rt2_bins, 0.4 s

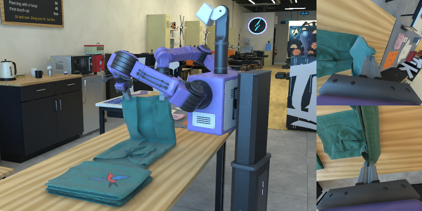R 356 13 1064, 0 1 -100, 25 -97 -1, 4. L 539 65 1060, 14 -57 -81, 20 -78 59, 4. Base. Camera -607 1462 1346, 55 -81 -18, -83 -56 0

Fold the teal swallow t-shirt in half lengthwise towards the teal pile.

0 127 106 128 127 127 112 244 130 94 128 129 128 113 244 128 128 143
